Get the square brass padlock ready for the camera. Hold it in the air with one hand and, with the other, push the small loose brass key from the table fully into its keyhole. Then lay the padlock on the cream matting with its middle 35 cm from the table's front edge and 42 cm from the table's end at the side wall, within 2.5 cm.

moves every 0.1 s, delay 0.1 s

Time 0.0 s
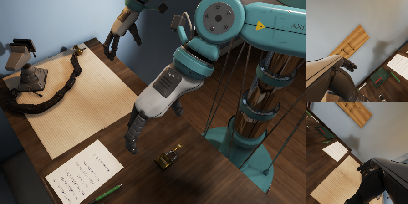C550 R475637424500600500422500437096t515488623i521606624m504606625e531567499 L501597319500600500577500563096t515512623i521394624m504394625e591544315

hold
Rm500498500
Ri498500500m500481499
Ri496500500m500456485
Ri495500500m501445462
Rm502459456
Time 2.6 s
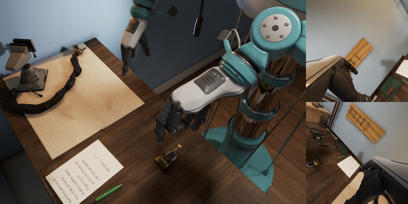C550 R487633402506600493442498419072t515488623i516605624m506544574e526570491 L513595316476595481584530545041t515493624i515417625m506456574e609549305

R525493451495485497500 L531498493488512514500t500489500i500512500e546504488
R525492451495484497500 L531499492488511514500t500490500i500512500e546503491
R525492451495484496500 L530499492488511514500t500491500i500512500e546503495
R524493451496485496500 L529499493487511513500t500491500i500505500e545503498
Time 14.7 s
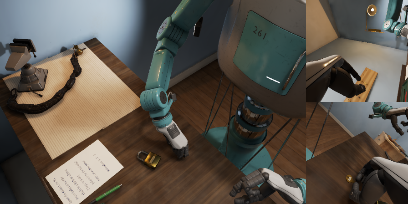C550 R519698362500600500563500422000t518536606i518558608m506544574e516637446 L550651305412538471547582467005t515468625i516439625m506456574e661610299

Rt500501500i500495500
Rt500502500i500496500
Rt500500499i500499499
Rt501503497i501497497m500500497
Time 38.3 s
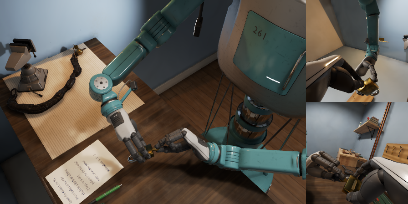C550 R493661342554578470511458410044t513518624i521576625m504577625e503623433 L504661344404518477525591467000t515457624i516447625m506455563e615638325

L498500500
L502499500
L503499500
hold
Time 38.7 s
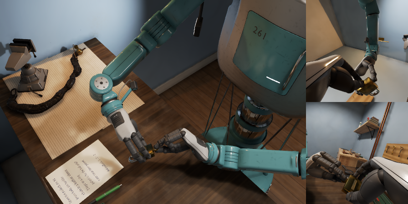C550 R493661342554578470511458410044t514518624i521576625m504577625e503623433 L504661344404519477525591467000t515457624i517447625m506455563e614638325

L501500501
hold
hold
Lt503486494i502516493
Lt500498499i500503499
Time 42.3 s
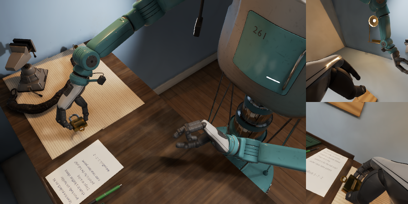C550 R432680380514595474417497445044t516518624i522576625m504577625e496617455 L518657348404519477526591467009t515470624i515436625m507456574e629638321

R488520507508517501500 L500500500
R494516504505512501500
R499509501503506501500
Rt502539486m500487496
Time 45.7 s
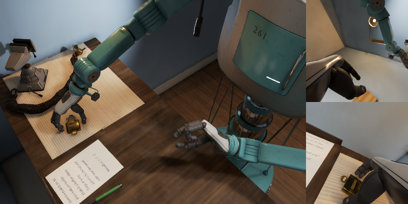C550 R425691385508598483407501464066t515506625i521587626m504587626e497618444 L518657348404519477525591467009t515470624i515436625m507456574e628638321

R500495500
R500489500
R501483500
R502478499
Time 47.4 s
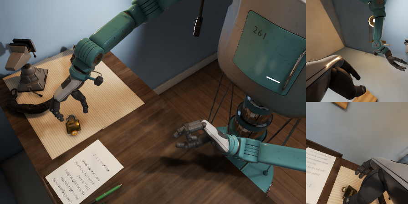C550 R432669381508598483407501464065t515507625i521587626m504587626e494615457 L518657348404519477525591467009t515470624i515436625m507456574e628638321

hold
hold
hold
hold
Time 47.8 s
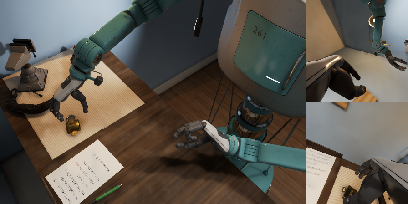C550 R432669381508598483407501464065t515507625i521587626m504587626e494615457 L518657348404519477526591467009t515470624i515436625m507456574e628638321

hold
hold
hold
hold
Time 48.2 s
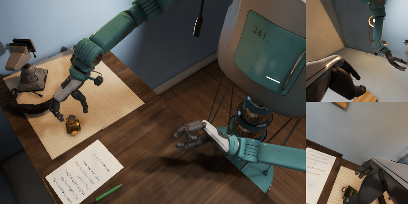C550 R432669381508598483407501464065t515507625i521587626m504587626e494615457 L518657348404519477526591467009t515470624i515436625m507456574e628638321

done
